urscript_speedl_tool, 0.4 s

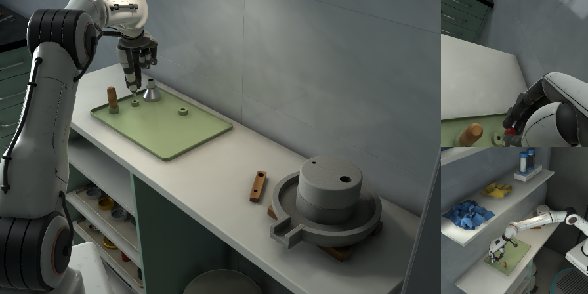R -259 653 1381, 2 100 -1, -8 2 100, 7, tips 21 51 176, 34 79 178, 8 80 178, -14 61 79, -31 59 72. Camera 728, 0 53 85, 100 0 0

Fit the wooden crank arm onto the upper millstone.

speedl(in_tool([0.001, -0.001, 0.003, 0.00, 0.00, 0.00]), a=5)
rq_move(255)
set_thumb([0.000, 0.000, 0.000])
set_index([0.000, 0.000, 0.000])
set_middle([0.000, 0.000, 0.000])
set_ring([0.000, 0.000, 0.000])
set_little([0.000, 0.000, 0.000])
